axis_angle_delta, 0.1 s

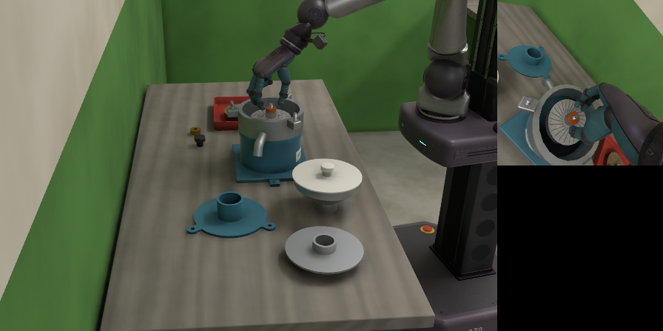R 577 56 172, 0 0 -100, 100 10 0, 36, tips 15 19 125, 25 70 125, 6 71 126, -10 41 57, -22 41 52. Base. Camera 996 1455 784, -22 -85 -48, -97 25 0

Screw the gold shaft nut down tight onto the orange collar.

position: 0.7 -1.0 3.3; rotation: 0.39 -0.08 -0.92 1.1; gripper: 5.7; thumb: 0.0 -0.8 0.0; index: -0.1 1.2 0.0; middle: 0.0 1.2 0.0; ring: 0.0 0.0 0.5; little: 0.1 -0.1 0.6
base: 0.0 0.0 0.0
